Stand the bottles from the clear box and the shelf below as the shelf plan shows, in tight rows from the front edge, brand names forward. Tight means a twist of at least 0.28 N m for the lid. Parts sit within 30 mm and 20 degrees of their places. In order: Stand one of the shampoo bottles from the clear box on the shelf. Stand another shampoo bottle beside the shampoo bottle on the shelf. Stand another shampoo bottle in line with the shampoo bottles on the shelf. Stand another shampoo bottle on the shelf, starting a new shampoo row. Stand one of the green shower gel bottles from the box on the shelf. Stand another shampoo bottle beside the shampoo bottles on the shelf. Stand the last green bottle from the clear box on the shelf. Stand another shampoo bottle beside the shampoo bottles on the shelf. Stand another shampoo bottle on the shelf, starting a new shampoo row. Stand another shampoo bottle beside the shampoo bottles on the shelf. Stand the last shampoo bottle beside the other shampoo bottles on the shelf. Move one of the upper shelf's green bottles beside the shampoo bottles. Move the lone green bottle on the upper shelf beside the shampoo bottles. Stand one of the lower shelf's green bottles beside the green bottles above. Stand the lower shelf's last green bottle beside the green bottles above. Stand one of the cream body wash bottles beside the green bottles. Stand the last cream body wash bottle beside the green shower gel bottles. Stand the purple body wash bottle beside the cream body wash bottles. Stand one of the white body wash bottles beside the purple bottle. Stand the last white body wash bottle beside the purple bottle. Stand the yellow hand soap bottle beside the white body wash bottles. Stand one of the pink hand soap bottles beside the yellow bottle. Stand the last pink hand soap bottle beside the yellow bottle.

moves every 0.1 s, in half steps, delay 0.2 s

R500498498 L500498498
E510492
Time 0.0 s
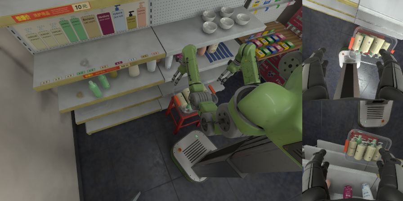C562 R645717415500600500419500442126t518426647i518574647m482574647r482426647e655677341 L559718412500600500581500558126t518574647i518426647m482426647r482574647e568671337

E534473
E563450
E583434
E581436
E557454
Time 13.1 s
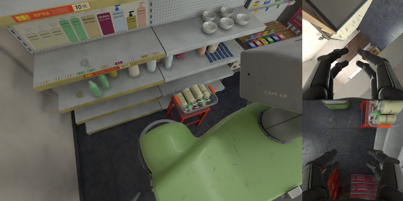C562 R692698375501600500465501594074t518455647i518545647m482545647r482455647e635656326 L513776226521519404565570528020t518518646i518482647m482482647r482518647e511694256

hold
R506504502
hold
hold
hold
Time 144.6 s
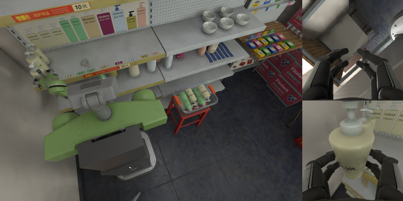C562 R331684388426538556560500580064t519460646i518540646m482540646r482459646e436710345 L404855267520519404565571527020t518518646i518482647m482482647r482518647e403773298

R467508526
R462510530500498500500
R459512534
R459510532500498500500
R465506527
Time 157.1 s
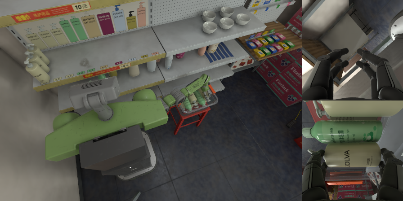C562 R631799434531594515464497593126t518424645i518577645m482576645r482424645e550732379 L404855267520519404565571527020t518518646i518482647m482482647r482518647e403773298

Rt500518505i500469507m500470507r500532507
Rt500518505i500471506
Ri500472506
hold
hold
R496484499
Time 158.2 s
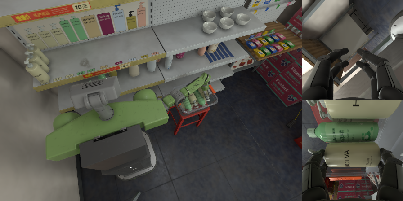C562 R628792433528595513464497593126t518426646i518573646m482573646r482425646e548731378 L404855267520519404565571527020t518518646i518482647m482482647r482518647e403773298

R438484475486502533500
R438488475486502533500
R438490475485502535500
R441492474486502533500e514472508
R448498478487502530500
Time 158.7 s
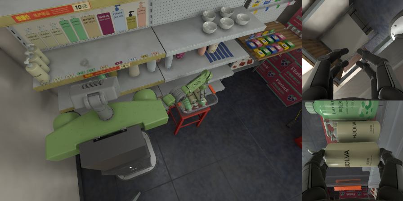C562 R612790427500600502467498594126t518426646i518573646m482573646r482425646e550724380 L404855267520519404565571527020t518518646i518482647m482482647r482518647e403773298

R458510481491500524500
R471526485493500517500
R483538489497502510500
R486546492i500470506m500469507
R488554490
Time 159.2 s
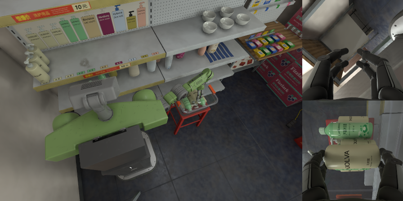C562 R605789424487599495467501594126t518425645i518573646m482574646r482425645e552720382 L404855267520519404565571527020t518518646i518482647m482482647r482518647e403773298

R486564490
R484572489
R483578489
R479584487
R479588487
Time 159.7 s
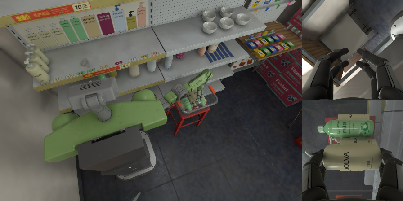C562 R606791424488599495467501594126t518425645i518572646m482573646r482423644e553721382 L404855267520519404566570527020t518518646i518482647m482482647r482518647e403773298

R477596487
R505506506499500502500
hold
R505508504502502501500
hold
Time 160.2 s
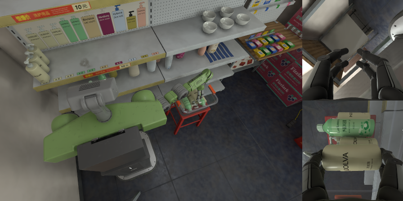C562 R607791426489599495466501594126t518425645i518572646m482573646r482423644e553721383 L404855267520519404565571527020t518518646i518482647m482482647r482518647e403774297

hold
R490490493e493512496
R482480490t500518505r500532508e484522489
R465480485
R448482478
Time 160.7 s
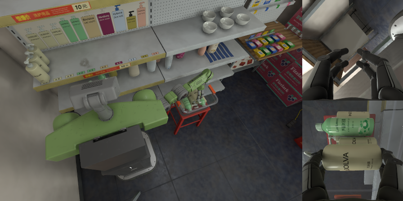C562 R606790425489599495466501594126t519424645i518572646m482573646r482423644e551723381 L404855267520519404565571527020t518518646i518482647m482482647r482518647e403773297

R439492473
R444496477502502501500
R463508485
R482516490
R493520496
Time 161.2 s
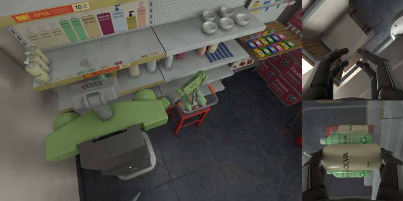C562 R593790420489599497467500595126t519424645i518572646m482573646r482423644e539731374 L404855267520519404565571527020t518518646i518482647m482482647r482518647e403773298

R497518497r500531508
R499514498
R498510499500500500500
R498506499
hold
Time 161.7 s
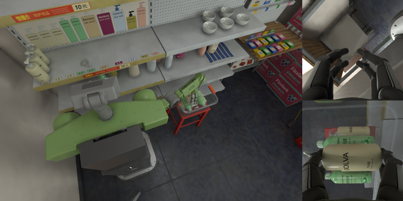C562 R593795419489599497468500595126t519424644i518572646m482573646r482423644e539734374 L404855267520519404565571527020t518518646i518482647m482482647r482518647e403773298

hold
R500496500
hold
Rt499519506r500530508
hold
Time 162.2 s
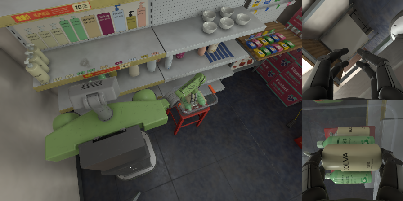C562 R593795420488599496468500595126t519424644i518572646m482573646r482423644e539733374 L404855267520519404565571527020t518518646i518482647m482482647r482518647e403773298

R499494498500500500500
hold
hold
hold
hold
R498498499t499510503i500485504m500485504r500514505
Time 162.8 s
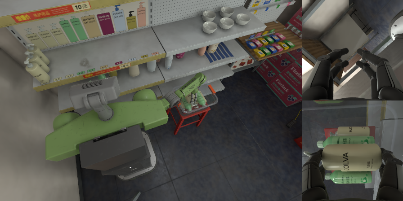C562 R593795419488599496468500595126t519424644i518572646m482573646r482423644e539733374 L404855267520519404565571527020t518518646i518482647m482482647r482518647e403773298

Rt500500499i500500501m500500501r500500501
Rt500499500i500501500m500501500r500499499
Rt500498501i500501501m500500501r500500499
Rt500498500i500500501m500500501r500500499
Rt500499499i500501500m500501500r500499499
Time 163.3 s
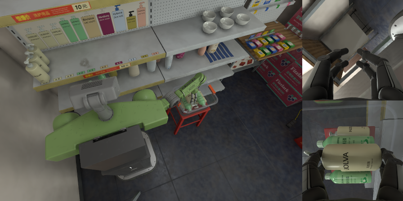C562 R593795419488599496468500595126t519420644i518575646m482576645r482420643e539733374 L404855267520519404565571527020t518518646i518482647m482482647r482518647e403773298

Rt500498498i500504497m500504498r500495497
Ri500505496m500503497r500493496
Rt499500500i500504497r500495497
Ri500501499m500501499r500499500
R501492498t500502501r500502502
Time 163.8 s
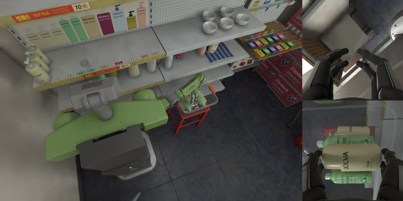C562 R593795419488599496468500595126t519418642i518580643m482580643r482414639e539733374 L404855267520519404565571527020t518518646i518482647m482482647r482518647e403773298

R502480499i500499501r500504503
R504462499r500505504
R504446501501498498500r500504503
R504442499501492498500r500503502
R501452496501484496500
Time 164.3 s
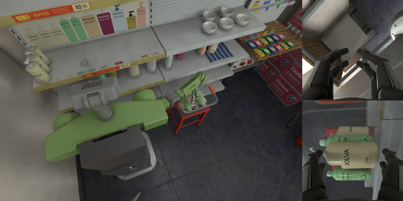C562 R594788420489599496467500594126t519420643i518580643m482580643r482418643e540729374 L404855267520519404565571527020t518518646i518482647m482482647r482518647e403773298

R498466491502472492500
R491482487504454487500
R489490482503442482500
R489492480504438480500
R489492480504438480500
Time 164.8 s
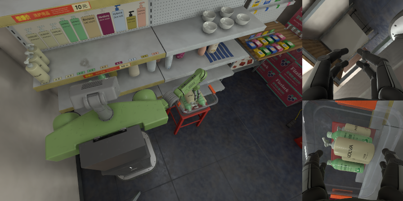C562 R593780417499600497439502579126t519420643i518580643m482580643r482420643e535732372 L404855267520519404565571527020t518518646i518482647m482482647r482518647e403773298

R489494482504438480500
R489494482504438480500
R489492480505438483500
R490492478505438483500
R491494481504438480500
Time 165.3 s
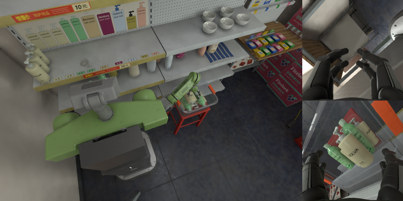C562 R591778413517598506407514535126t519420643i518580643m482580643r482420643e524744363 L404855267520519404565571527020t518518646i518482647m482482647r482518647e403773298

R491494481504440480500
R489492480504440480500
R491494481505442483500
R493496483505450485500
R495496488501466490500
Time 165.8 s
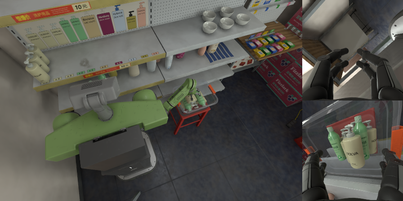C562 R589777408526594522406530483126t519420643i518580643m482580643r482420643e517753355 L404855267520519404565571527020t518518646i518482647m482482647r482518647e403773298

R497496495499484496500
Re504512501
hold
hold
hold
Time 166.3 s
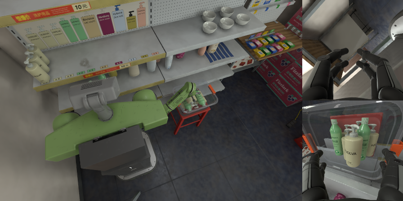C562 R589776407527593527411534469126t519420643i518580643m482580643r482420643e516755353 L404855267520519404565571527020t518518646i518482647m482482647r482518647e403773298

Rt500504503i500495503m500495503r500507503
Rt500510503i500489503m500489503r500512503
Rt500511503i500488503m500488503r500512503
Rt500508501i500490501m500490501r500510501
Ri500489500m500490500r500511500
Rt500502500i500488500m500487500r500512500
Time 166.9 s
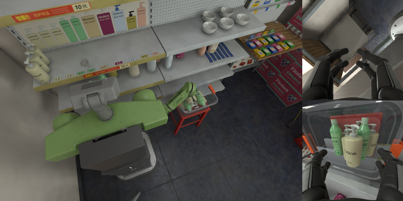C562 R589776407526593527411534469120t519432647i518567647m482568646r482433647e516755353 L404855267520519404565571527020t518518646i518482647m482482647r482518647e403773298

Rt500505500i500489500m500487500r500512500
Rt500510500i500488500m500487500r500512500
Rt500510500i500489500m500489500r500511500
Rt500510500i500495500m500494500r500505500
Rt500509500i500496500m500496500r500503500
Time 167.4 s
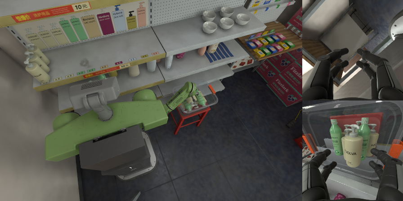C562 R589776407526593527411534469091t519442647i518549647m482549646r482451647e516755353 L404855267520519404565571527020t518518646i518482647m482482647r482518647e403773298

Rt500509500
Rt500499500i500495500m500494500r500506500
Rt500505500i500485499m500486499r500515499
Rt500503500i500501500m500501500r500499500
Rt500504500i500504500r500495500
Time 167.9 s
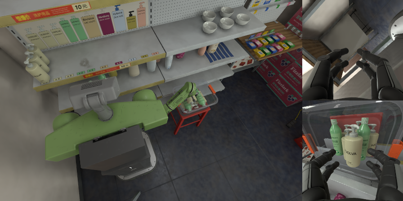C562 R589776407526593527411534469075t519450647i518541647m482540646r482460646e516755353 L404855267520519404565571527020t518518646i518482647m482482647r482518647e403773298

R495508509503502497500
R488522526507504492500
R487540536507504490500
R493552538505502489500
R505556533504502493500
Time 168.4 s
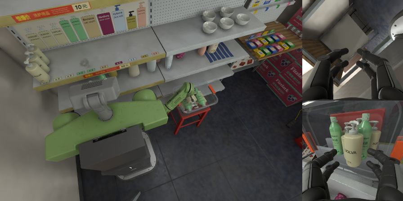C562 R587781412531591529412539472074t519454647i518545647m482545646r482455646e513759352 L404855267520519404565571527020t518518646i518482647m482482647r482518647e403773298

R515556525
R518550518
R513540512
R510528509
R507520506
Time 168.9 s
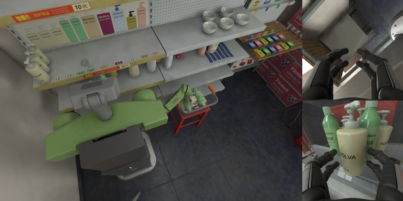C562 R590795418534589530413542474074t519454647i518545647m482545646r482455646e512763353 L404855267520519404565571527020t518518646i518482647m482482647r482518647e403773298

R505512504
hold
hold
hold
Rt500505500i500495500m500495500r500505500
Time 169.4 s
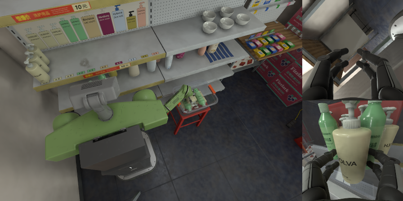C562 R592798419534589530413542474074t519454647i518545647m482545646r482455646e513763354 L404855267520519404565571527020t518518646i518482647m482482647r482518647e403773298

hold
Rt500505500i500495500m500495500r500505500
Rt500501500i500498500m500498500r500502500
Rt500510498i500485498m500485498r500515498
Rt500520496i500471494m500471494r500529494
Rt500526494i500462490m500462490r500537490
hold
Rm500463491
hold
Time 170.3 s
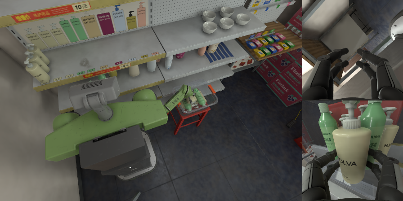C562 R592798419534589530413542474065t519460646i518541646m482541646r482460646e513763354 L404855267520519404565571527020t518518646i518482647m482482647r482518647e403773298

hold
R497486497
R495470496
R493446494
R492426491
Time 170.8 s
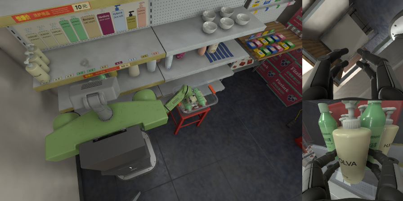C562 R591797419534589530413542474065t519460646i518541646m482541646r482460646e513763354 L404855267520519404565571527020t518518646i518482647m482482647r482518647e403773298

R495400490502504499500
R504384487505508497500
R528380477512524495500
R550388467523540494500
R560394461529548494500
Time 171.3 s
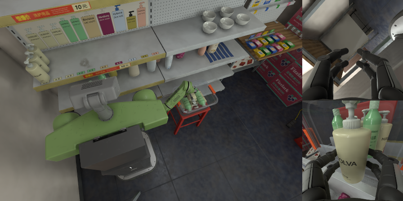C562 R591775417536588531413544479065t519460646i518541646m482541646r482460646e516756356 L404855267520519404565571527020t518518646i518482647m482482647r482518647e403773298

R557398463533550493500
R550400467535550494500
R542404471537550494500
R534406477540548497500
R528406483542546498500
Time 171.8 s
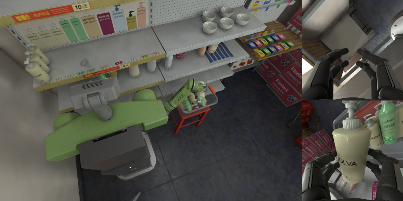C562 R606749408555576534417546530065t519460646i518541646m482541646r482460646e522750355 L404855267520519404565571527020t518518646i518482647m482482647r482518647e403773298

R519408493546542499500
R511410503548540502500
R502412513549536504500
R495414524551532505500
R485418535554528508500
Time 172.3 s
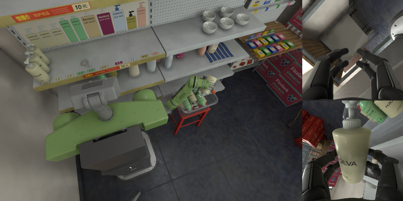C562 R613726406569562538438524574065t519460646i518541646m482541646r482460646e526743357 L404855267520519404565571527020t518518646i518482647m482482647r482518647e403773298

R476420545557524511500
R466424557556520515500
R457426567557516517500
R446430576558510522500
R437434584556504523500
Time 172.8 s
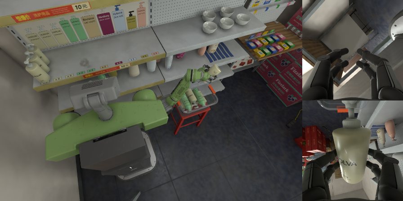C562 R608705419573548549457477587065t519460646i518541646m482541646r482460646e526737363 L404855267520519404565571527020t518518646i518482647m482482647r482518647e403773298

R428438587553500526500
R419442589552496528500
R412448586547494531500
R406452583543490532500
R401456579539486530500
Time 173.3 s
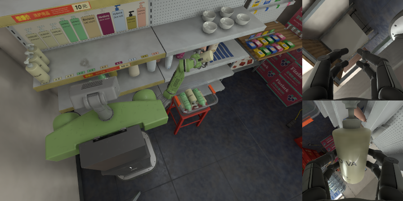C562 R590690442565536567471430565065t519459646i518541646m482541646r482460646e521732370 L404855267520519404565571527020t518518646i518482647m482482647r482518647e403773298

R398458576536486532500
R393460570532484533500
R389462565530482532500
R386466560526480533500
R391468551522480532500
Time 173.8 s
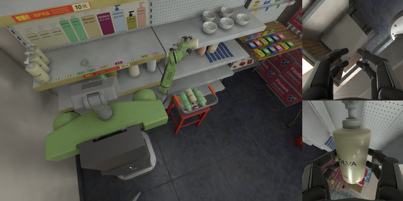C562 R564679464546528584489407536065t519459646i518540646m482540646r482460646e514728377 L404855267520519404565571527020t518518646i518482647m482482647r482518647e403773298

R429478529515486519500
R473490507
hold
R504496495500500500500
hold
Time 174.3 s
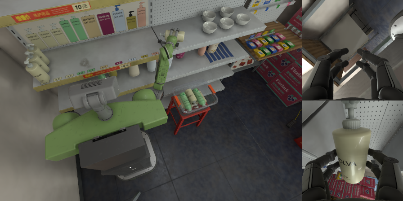C562 R545675473532523592503403523065t519459646i518540646m482540646r482460646e510726379 L404855267520519404565571527020t518518646i518482647m482482647r482518647e403773298

hold
R497494495
hold
R498494493
R498494491
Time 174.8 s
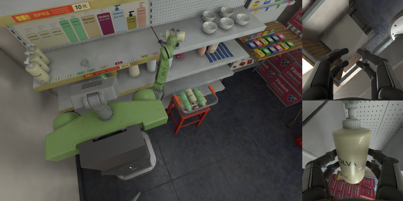C562 R546675473532523592503403524065t519459646i518540646m482540646r482460646e510726379 L404855267520519404565571527020t518518646i518482647m482482647r482518647e403773298

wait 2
R497494495
hold
R479490502505496506500
R434482520509488517500
R392474534515482527500
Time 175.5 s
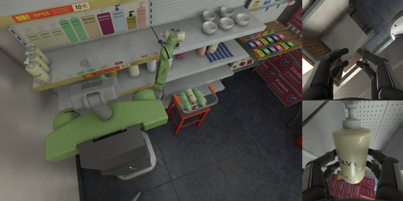C562 R545675473532523592503403523065t519459646i518540646m482540646r482460646e510726379 L404855267520519404565571527020t518518646i518482647m482482647r482518647e403773298

R373470535516478532500
R370470530513476533500
R372470522512474535500
R372472516511474534500
R369474511507474531500
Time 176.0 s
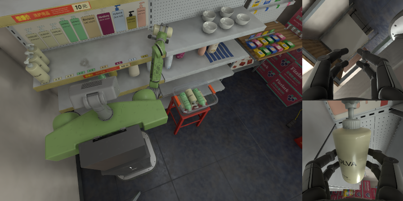C562 R516669482510518598525404515065t519459646i518540646m482540646r482460646e501724383 L404855267520519404565571527020t518518646i518482647m482482647r482518647e403773298

R367474506505474531500
R367476498505472533500
R369478492503472532500
R369478486502472530500
R368476479500472529500
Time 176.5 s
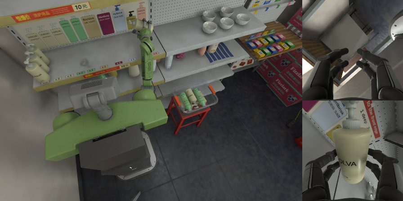C562 R481663485483512598549415519065t519459646i518540646m482540646r482460646e492722384 L404855267520519404565571527020t518518646i518482647m482482647r482518647e403773298

R370478474498472529500
R372478468498470529500
R374480462496470528500
R375482458494470527500
R376482453492470527500
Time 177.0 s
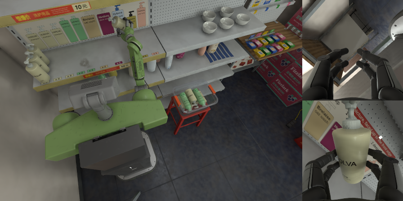C562 R446658479456505590563430534065t519459646i518540646m482540646r482460646e482720383 L404855267520519404565571527020t518518646i518482647m482482647r482518647e403773298

R378482447490470526500
R382484442488470526500
R383486438489470524500
R386486435487470523500
R387488431485472523500
